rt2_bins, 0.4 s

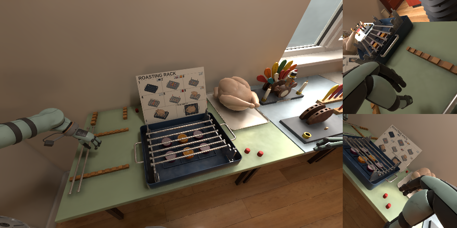R 440 -367 252, -5 19 -98, 77 64 9, 80, tips 12 -7 104, 17 85 105, 3 85 106. L 378 503 82, -4 7 -100, -34 94 8, 18, tips 13 -24 105, 18 -55 105, 3 -55 105. Base. Head 16 37. Camera 134 24 629, 70 22 -68, 27 -96 -3

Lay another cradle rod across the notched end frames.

0 128 128 128 128 128 128 3 128 128 128 128 128 128 128 128 128 120 167 101 130 128 159 197 128 128 128 128 128 128 128 128 128 128 128 128 128 128
